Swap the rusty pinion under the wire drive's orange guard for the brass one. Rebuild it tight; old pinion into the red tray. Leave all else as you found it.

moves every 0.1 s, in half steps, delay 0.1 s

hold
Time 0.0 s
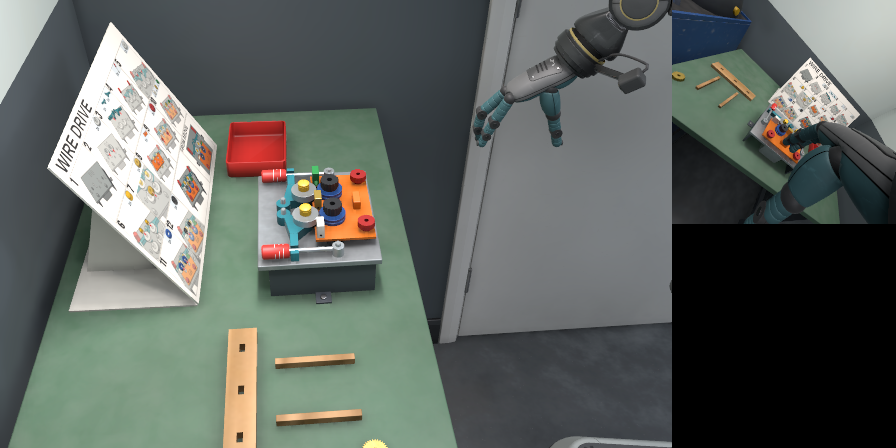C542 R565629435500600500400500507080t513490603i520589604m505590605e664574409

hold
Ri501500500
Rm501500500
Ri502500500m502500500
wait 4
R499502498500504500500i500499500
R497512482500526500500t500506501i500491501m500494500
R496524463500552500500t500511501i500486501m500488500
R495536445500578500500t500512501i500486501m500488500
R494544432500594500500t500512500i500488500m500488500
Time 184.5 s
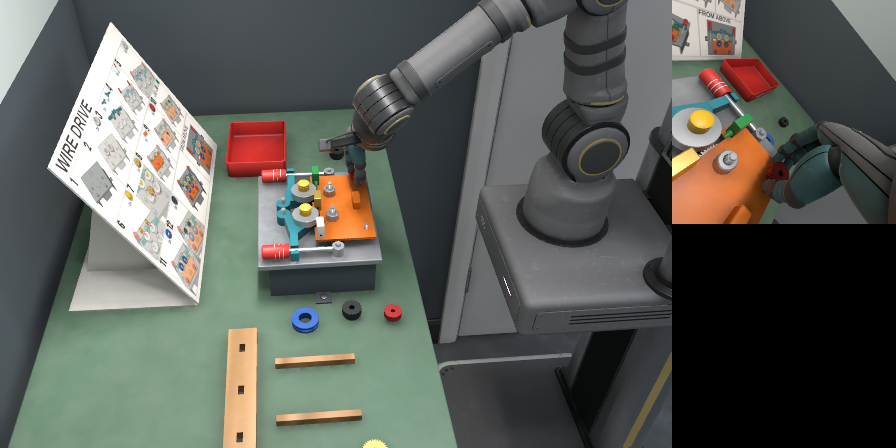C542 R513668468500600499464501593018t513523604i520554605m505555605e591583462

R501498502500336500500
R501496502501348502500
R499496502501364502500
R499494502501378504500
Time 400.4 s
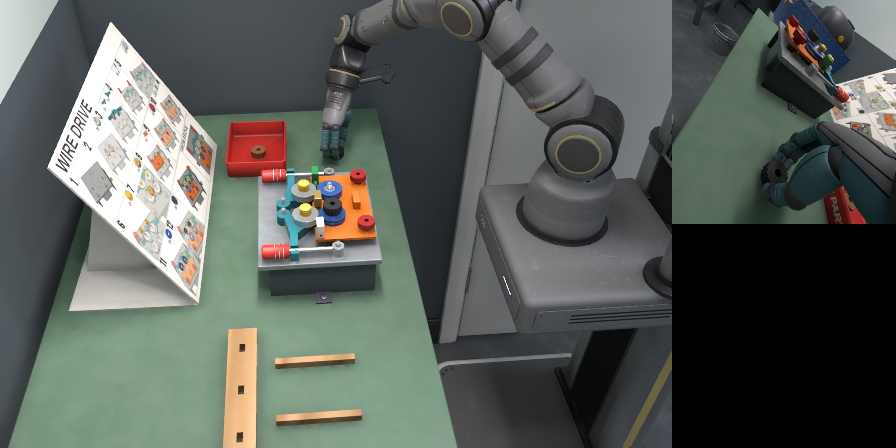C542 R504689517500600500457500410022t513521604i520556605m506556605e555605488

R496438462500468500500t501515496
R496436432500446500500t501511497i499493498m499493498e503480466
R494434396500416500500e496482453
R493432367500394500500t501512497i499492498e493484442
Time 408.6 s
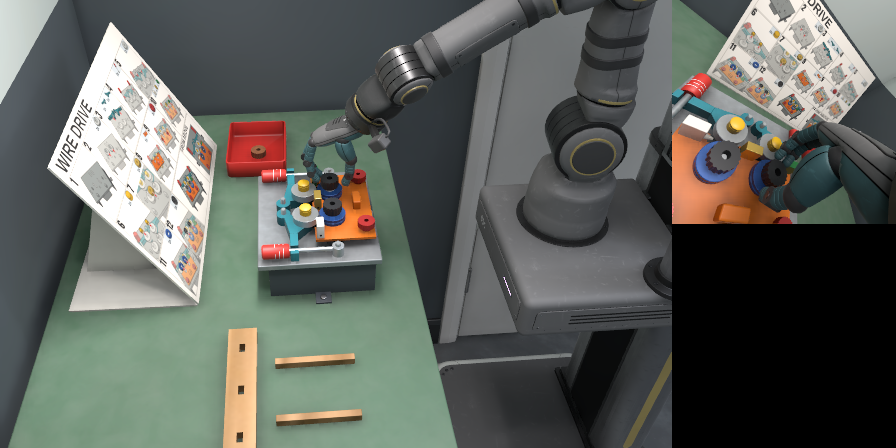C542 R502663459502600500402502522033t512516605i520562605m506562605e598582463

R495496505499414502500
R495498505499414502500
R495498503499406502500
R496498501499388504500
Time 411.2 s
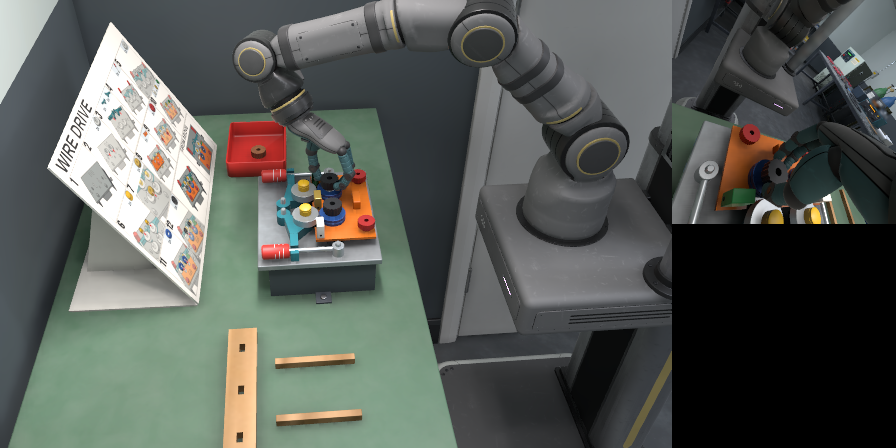C542 R501664460500600500587500451024t513521605i520558605m505558605e552601460

R500500500500546500500t501509498i499497499m500498499
R499500502500594500500t501518495i499494498m500494498
R501500502500632500500t502522493i499490498m500491497
R502498501500650500500i499491498e574442510
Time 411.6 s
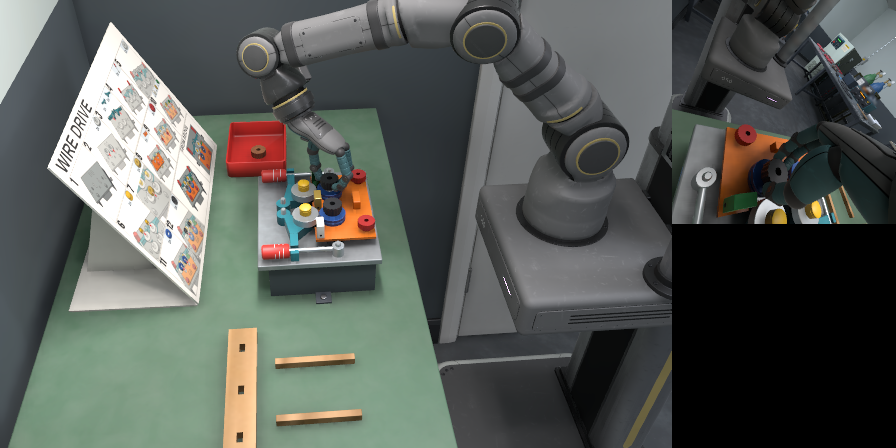C542 R501664460500600500571500429022t512522604i520557605m505557605e556598462

R502498501498658499500i499490497m499490496
R500498500498660499500i499490497m499491497
R500498500498662499500t504521493
R500498500498662499500
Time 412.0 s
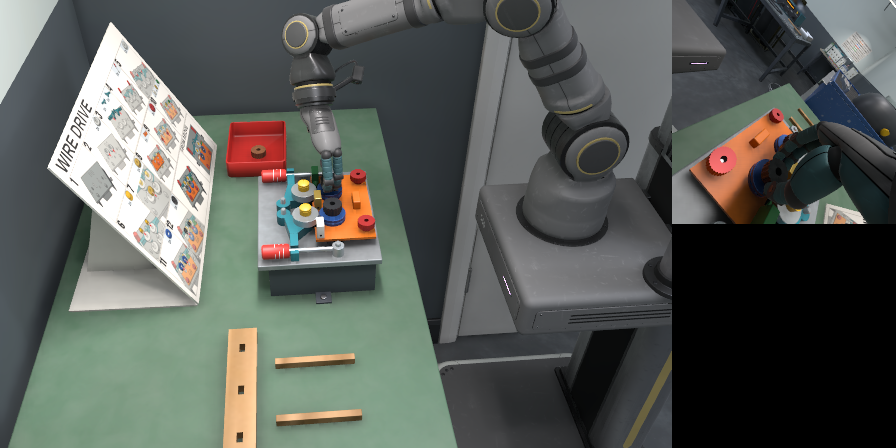C542 R501665460500600501496501400021t511522604i520556605m505556604e571588463

R502500501498662499500
R502500501498658501500
R502500501499640502500
R501500498499616502500
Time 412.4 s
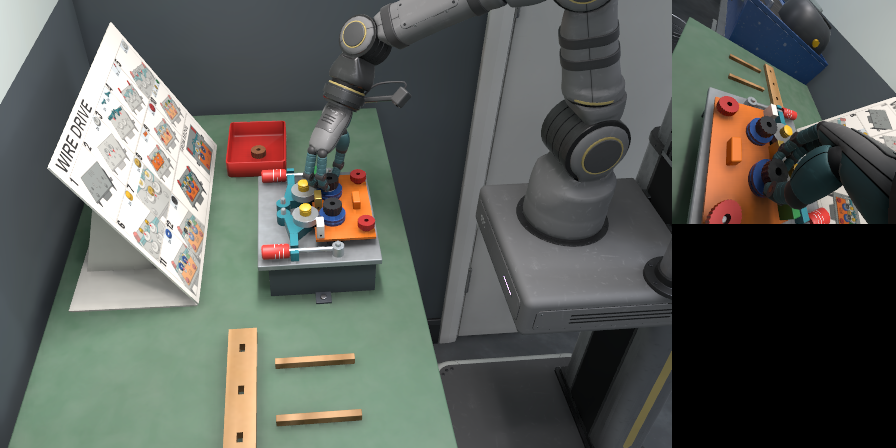C542 R501665460501600501422501437021t511523604i520557605m505556605e590583465

R501500498499598504500
R499498498501586504500
R499498498501582504500t505520494
R499498498501580502500
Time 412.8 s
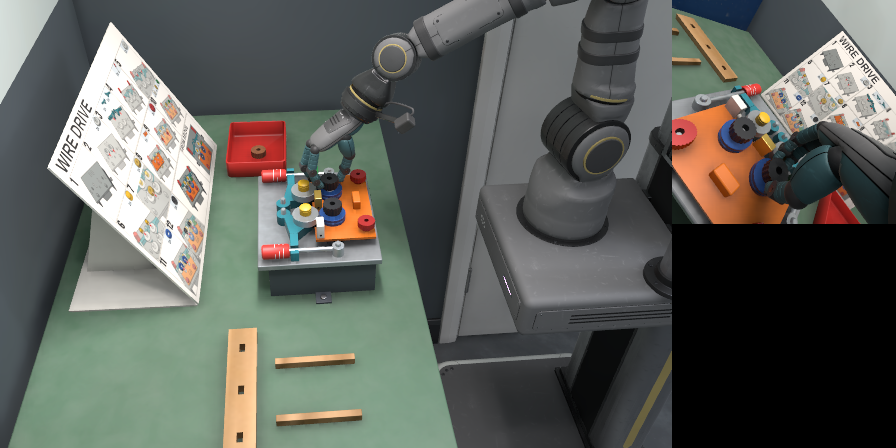C542 R502665460501600500401501487021t511524604i521557605m505557605e597582465

R497500497499580502500
R497500497501584502500
R496500499502602501500
R496500499504622501500
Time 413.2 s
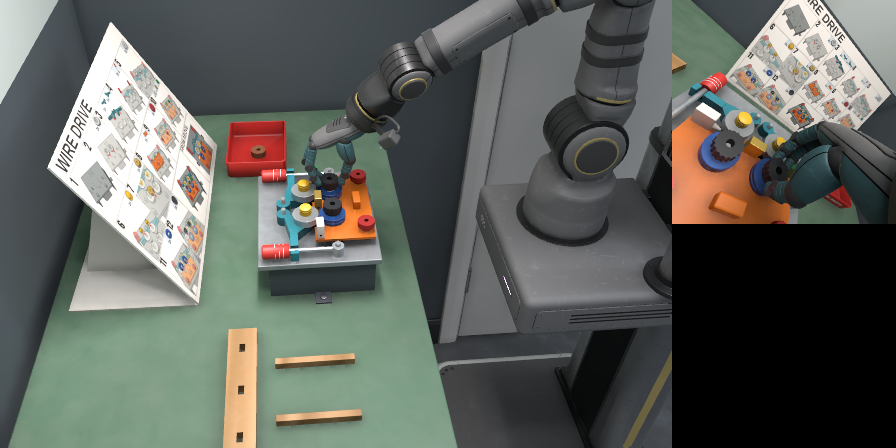C542 R502665460501600499404501530021t511524604i520557605m505557605e596582463

R496498499503640503500
R496498501503652503500
R496498501503658503500
R496500501504660501500
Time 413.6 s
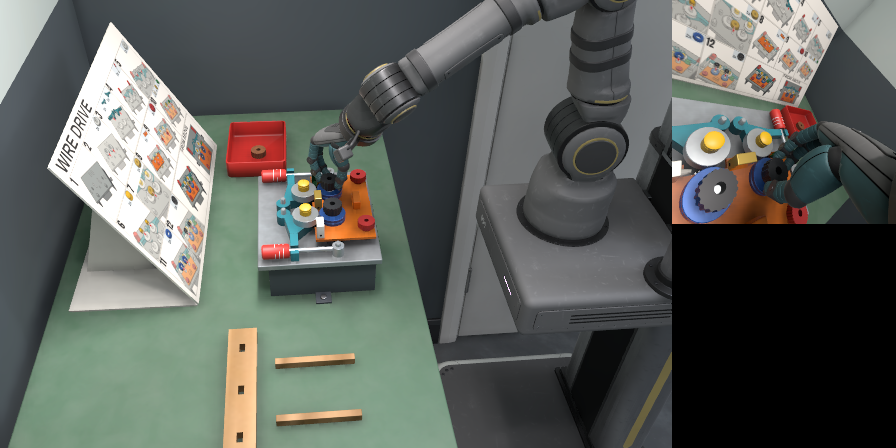C542 R502665460501600498448502586021t512523605i520557605m505556605e582584461

R496500501504662499500t506521493
R498500501505656497500
R498500501503618497500
R498500501503572497500
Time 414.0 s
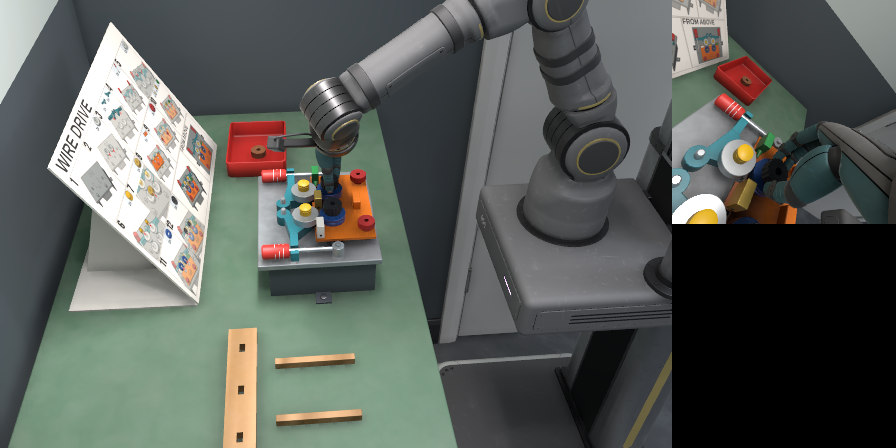C542 R502665460499600499530501596021t512523605i520557605m505556605e565592458

hold
hold
hold
hold
